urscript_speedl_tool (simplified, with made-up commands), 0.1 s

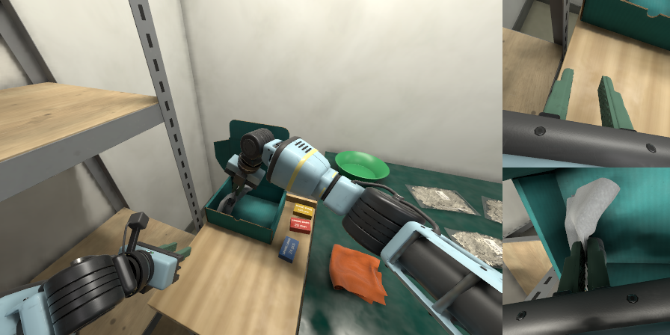R -50 429 454, -32 94 12, 86 34 -37, 5. L -176 424 241, 21 70 68, 96 0 -29, 30. Base. Head -8 36. Camera 525, 0 59 81, 100 0 0

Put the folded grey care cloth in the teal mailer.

right: speedl(in_tool([0.005, 0.067, 0.027, -0.12, 0.02, -0.01]), a=5)
right: rq_move(245)
left: speedl(in_tool([0.000, 0.000, 0.000, 0.00, 0.00, 0.00]), a=5)
left: rq_move(186)
set_base([0.000, 0.000, 0.00])
set_head([0.00, 0.00])
